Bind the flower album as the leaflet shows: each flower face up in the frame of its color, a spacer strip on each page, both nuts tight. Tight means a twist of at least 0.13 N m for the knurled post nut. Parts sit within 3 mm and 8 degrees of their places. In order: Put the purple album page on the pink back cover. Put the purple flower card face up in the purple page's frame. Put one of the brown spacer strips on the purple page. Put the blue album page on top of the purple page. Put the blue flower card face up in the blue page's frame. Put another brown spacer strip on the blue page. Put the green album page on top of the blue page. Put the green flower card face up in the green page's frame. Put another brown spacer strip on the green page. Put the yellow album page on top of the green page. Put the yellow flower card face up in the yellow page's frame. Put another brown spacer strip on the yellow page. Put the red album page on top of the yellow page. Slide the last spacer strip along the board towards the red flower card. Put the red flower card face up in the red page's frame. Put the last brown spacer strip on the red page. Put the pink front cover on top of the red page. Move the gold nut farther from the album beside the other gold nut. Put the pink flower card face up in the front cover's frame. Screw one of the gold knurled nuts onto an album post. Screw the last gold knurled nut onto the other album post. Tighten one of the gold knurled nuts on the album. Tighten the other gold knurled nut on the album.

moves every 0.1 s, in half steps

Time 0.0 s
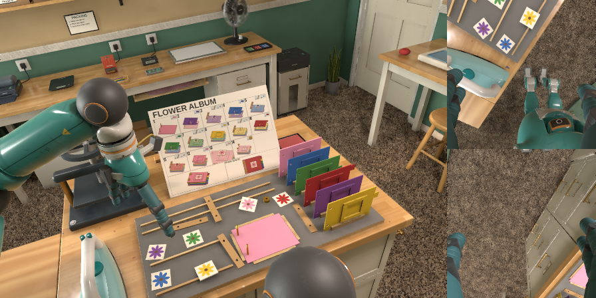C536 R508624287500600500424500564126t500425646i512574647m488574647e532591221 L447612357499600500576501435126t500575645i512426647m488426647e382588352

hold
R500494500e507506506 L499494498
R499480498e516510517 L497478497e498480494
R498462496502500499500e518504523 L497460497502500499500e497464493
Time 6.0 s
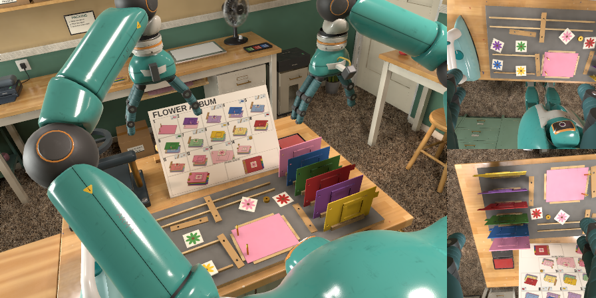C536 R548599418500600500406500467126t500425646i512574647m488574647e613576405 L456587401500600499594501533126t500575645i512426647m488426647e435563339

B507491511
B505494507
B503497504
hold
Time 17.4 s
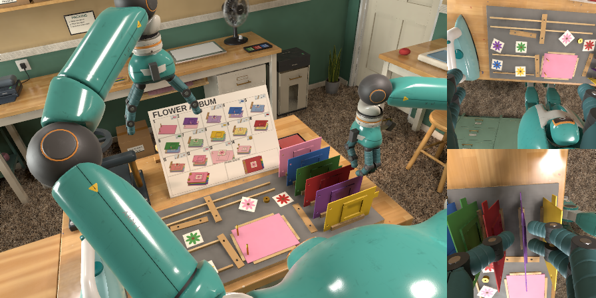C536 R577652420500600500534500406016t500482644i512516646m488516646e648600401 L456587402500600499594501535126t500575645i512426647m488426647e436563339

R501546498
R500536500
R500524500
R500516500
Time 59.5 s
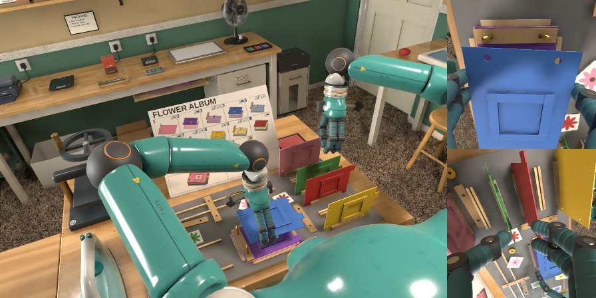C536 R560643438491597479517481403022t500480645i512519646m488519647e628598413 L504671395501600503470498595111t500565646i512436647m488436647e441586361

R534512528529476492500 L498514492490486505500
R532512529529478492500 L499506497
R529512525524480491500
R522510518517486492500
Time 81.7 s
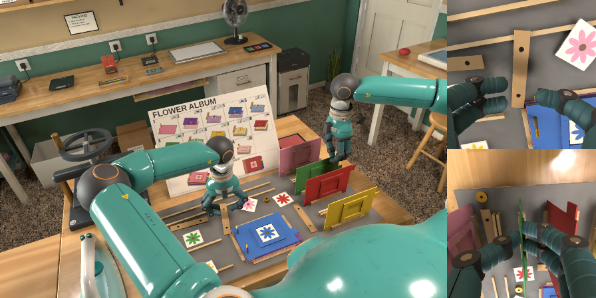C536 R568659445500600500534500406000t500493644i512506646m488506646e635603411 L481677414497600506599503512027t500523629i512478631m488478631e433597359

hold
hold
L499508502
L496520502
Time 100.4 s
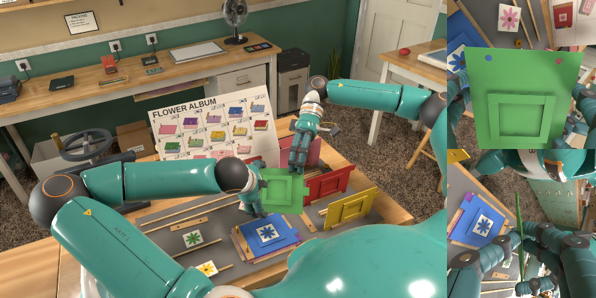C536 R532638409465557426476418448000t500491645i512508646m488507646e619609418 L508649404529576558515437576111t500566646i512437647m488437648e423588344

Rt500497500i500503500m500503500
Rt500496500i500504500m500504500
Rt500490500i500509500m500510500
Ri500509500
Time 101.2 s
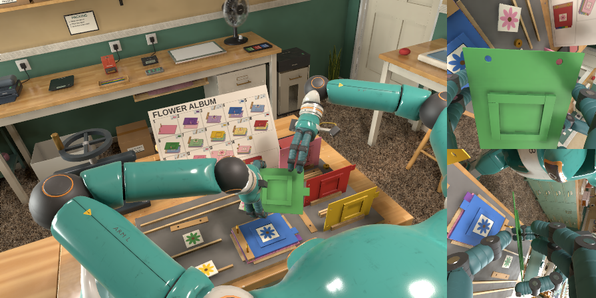C536 R532638409465557426476418448022t500480646i512519646m488519646e619609418 L508649404529576558515437576111t500566646i512438647m488437648e423588344

R510488518
R519482523504498500500 L501504498496496500500
R529484522512494500500 L499510497488492500500
R539492512522490502500 L497518493481488500500
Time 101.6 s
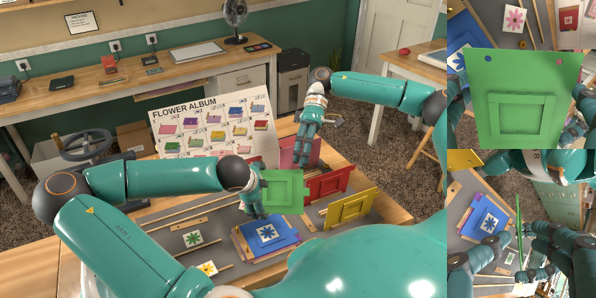C536 R536635413466560427477420445022t500480646i512519646m488519646e620607418 L508650404528578556513440579111t500566646i512438647m488437648e423588345

R544504501531486503500 L495526490474484500500
R548510494534484502500 L496530488469480500500
R549510493534482502500 L496530488468480502500e523492524
R549512493532480501500 L496530488469480504500
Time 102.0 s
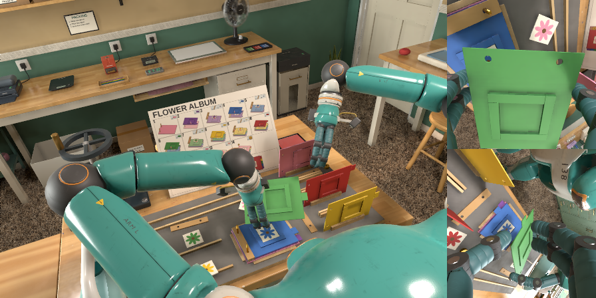C536 R546636413472575440486435425022t500480646i512519646m488519646e628603414 L506657401521589541502458591111t500566646i512438647m488437648e427588349

R549512493532480501500 L496530488471478506500
R549512493533480499500 L495530490471478506500
R550510491532480498500 L495530490471478506500
R548510490530480497500e539478470 L496532488472476507500
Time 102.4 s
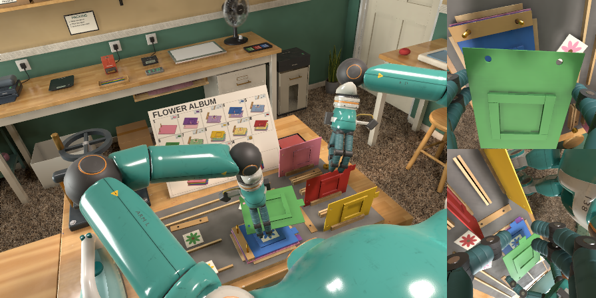C536 R558640412481589458500457410022t500480646i512519646m488519646e637600409 L505664398510597521486481597111t500566646i512438647m488437648e432588355

R547512492531478496500 L497532489474476508500
R547512492531478496500 L496530491473478509500
R547514492529478494500 L495530490475478510500
R549512493530476493500 L496522491481482507500
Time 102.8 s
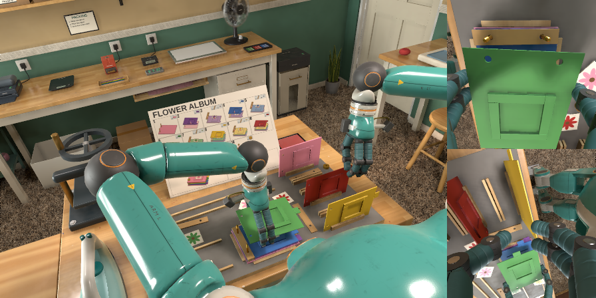C536 R569643410489597477515479403022t500480646i512519646m488519646e645596402 L504671395501600504470497595111t500566646i512438647m488437648e438591361

R549512493529476492500 L499514494488488504500
R548512490527476491500 L499508497493494503500
R546512491525478490500
R535510493521482492500
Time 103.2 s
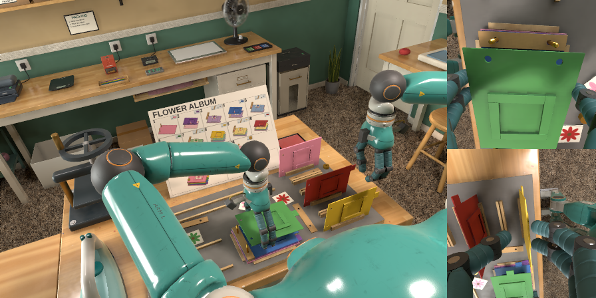C536 R578645409497600494529495404022t500480646i512519646m488519646e652594395 L503672394500600499466501594111t500566646i512438647m488437648e440592363

R524506496513488494500
R511502497507494497500
hold
hold
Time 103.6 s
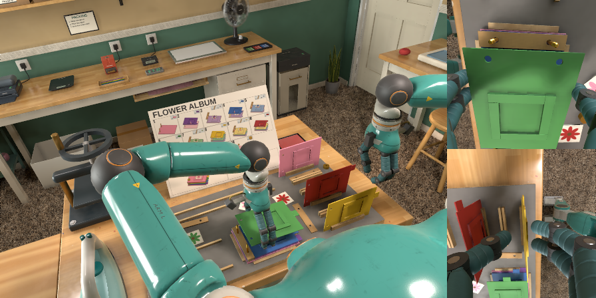C536 R581646409500600500535500406022t500480646i512519646m488519646e654593392 L503672394500600499466500594111t500566646i512438647m488437648e440592363

L492502498502500497500
L487504494503500495500
R500500500 L485506493503500495500
L487506494503500495500
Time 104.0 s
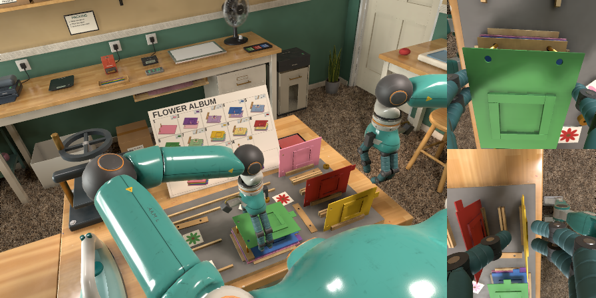C536 R581646409500600500535500406022t500480646i512519646m488519646e654593392 L502673394503600501466500594111t500566646i512438647m488437648e436592360

L490504496502500497500
L497502498
L498504499501500498500
L500506500
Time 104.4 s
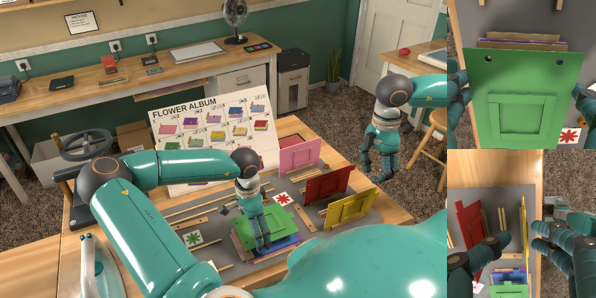C536 R581646409500600500535500406022t500480646i512519646m488519646e654593392 L500674393505600502466499594111t500566646i512438647m488437648e434593359

L499506502
L499506502
L500508500t500492501i500508501m500506500
L501510498
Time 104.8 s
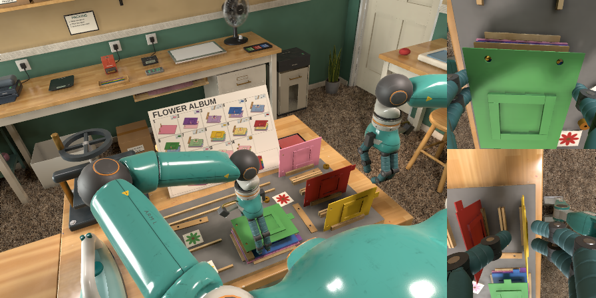C536 R581646409500600500534500406022t500480646i512519646m488519646e654593392 L500675393505600503466499594111t500566646i512438647m488438647e434594359

L500518500
L500526500
L500528500
L500526500
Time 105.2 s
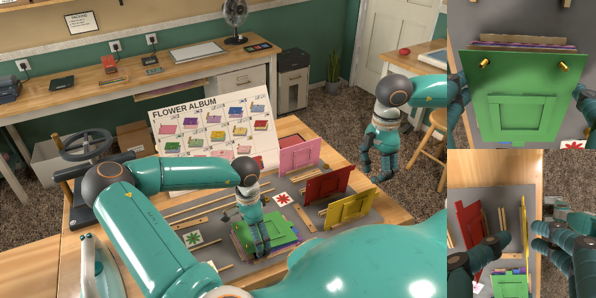C536 R581646409500600500535500406022t500480646i512519646m488519646e654593392 L500681393505600502466499594110t500566646i512439647m488438647e434597360

L500516500
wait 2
Lt500494501i500506501m500504501
Lt500498501i500502501m500501501
Lt500501500i500499500m500499500
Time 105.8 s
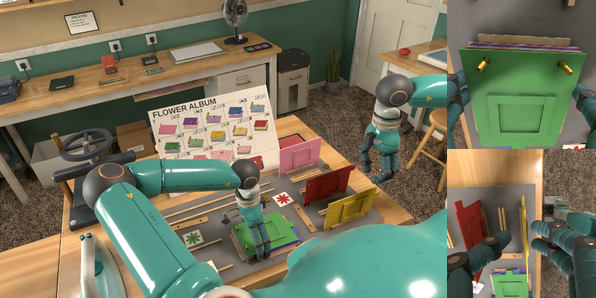C536 R581646409500600500535500406022t500480646i512519646m488519646e654593392 L500682393505600502466500594111t500566646i512438646m488437647e434598361

L500502500t500502500i500498500m500498500
Lt500503500i500497500m500497500
Lt500504500i500496500m500496500
Lt500506500i500492500m500492500
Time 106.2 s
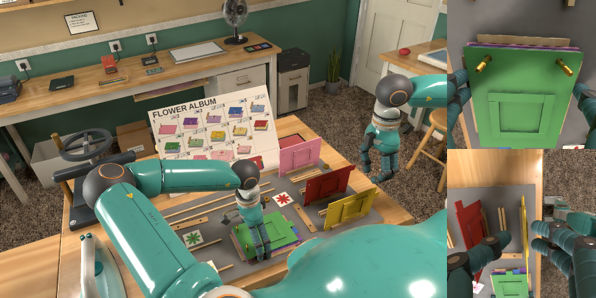C536 R581646409500600500535500406022t500480646i512519646m488519646e654593392 L500682393505600503466499594119t500569646i512433646m488433646e434598361

Lt500505500m500494500
hold
hold
L500496500
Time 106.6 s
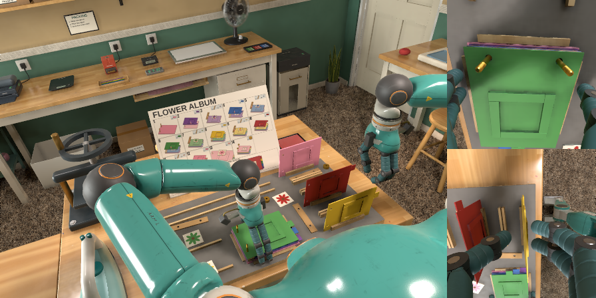C536 R581646409500600500535500406022t500480646i512519646m488519646e654593392 L500682393505600503466499594126t500574646i512427646m488427646e434598361

L500476500
L500454500e501468491
R500500500 L500444500
L500446500
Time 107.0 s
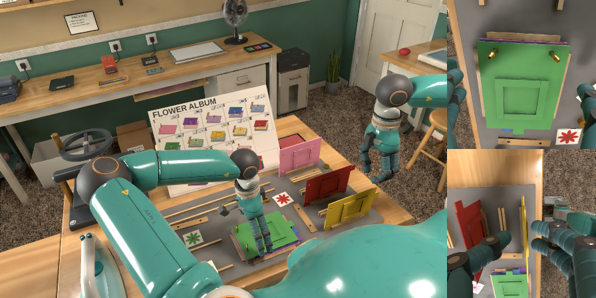C536 R581646409500600500535500406022t500480646i512519646m488519646e654593392 L500673393505600503466499594126t500574646i512427646m488427646e434593359

L499466502
L500488500
hold
hold
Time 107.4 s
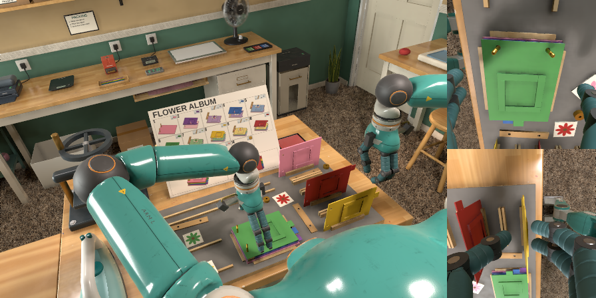C536 R581646409500600500535500406022t500480646i512519646m488519646e654593392 L500670393505600503466499594126t500574646i512427646m488427646e434591358

L493502503502508501500t500496500i500505501m500505500
L486504503501516503500t500488500i500513501m500512500
L475506503499524502500i500513500m500512500
L466506505501532503500t500490500i500511500m500511500
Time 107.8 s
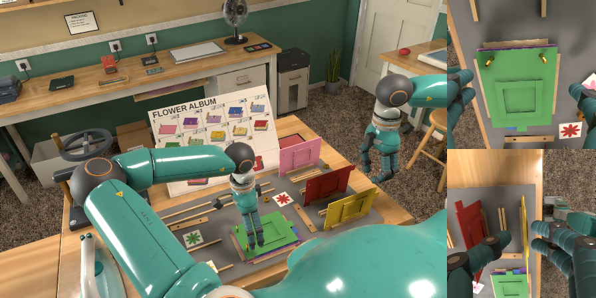C536 R581646409500600500535500406022t500480646i512519646m488519646e654593392 L496671394504600502480499598107t500563646i512440647m488439647e432592357

L462506505501538503500t500493500i500511500m500512500
L464506506501538503500t500494500i500512500m500512500
L464506506501538503500t500495500i500511500m500512500
L462506505501538503500t500494499i500511496m500512495
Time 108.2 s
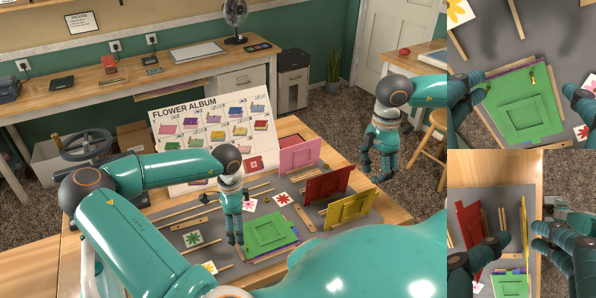C536 R581646409500600500535500406022t500480646i512519646m488519646e654593392 L488672395503600502509498600086t500556646i512452647m488453647e428594353

L462506505501538503500t500492499i500512491m500512490
L462506505501538503500t500491499i500511489e485502482
L462508505499538502500t500491497i500505493m500504493e487502483
L464506506499538502500t500490494i500503494m500503495
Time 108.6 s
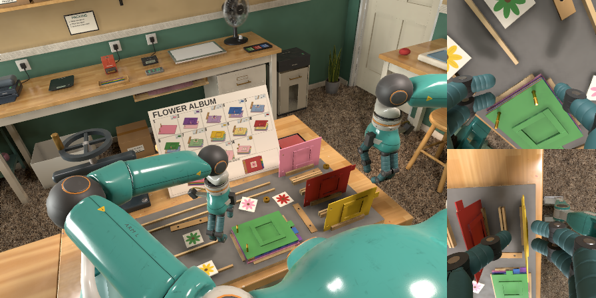C536 R581646409500600500535500406022t500480646i512519646m488519646e654593392 L480673396502600501536499593063t500545644i512465636m488464636e424595349

L464508506501538503500t500491490
L463506507501540503500t500495493
L462506505499540502500t500496494
L462506505499538502500t500497496
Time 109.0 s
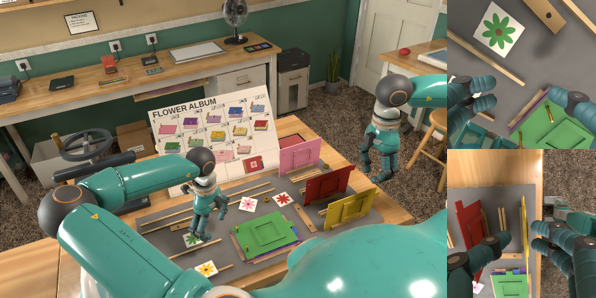C536 R581646409500600500535500406022t500480646i512519646m488519646e654593392 L472675397501600500562499579053t500536634i512466633m488466634e421597346

L462506505501538503500t500499502i500502500m500502499
L462506505501538503500t500501502i500500499m500500499
L464506506499538502500t500500499
L464508506499538502500i500499500
